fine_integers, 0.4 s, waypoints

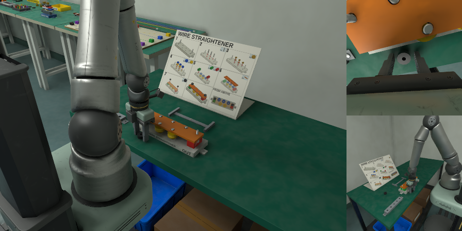R 322 155 16, 0 0 -100, -15 -99 0, 44. Base. Camera -244 -451 627, 66 53 -54, 63 -77 1
32209,15538,1606,-31309,2408,-21,4390,0,0,0

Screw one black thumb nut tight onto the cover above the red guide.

32248,15499,2306,-31324,2203,-24,35,-2,-2,0
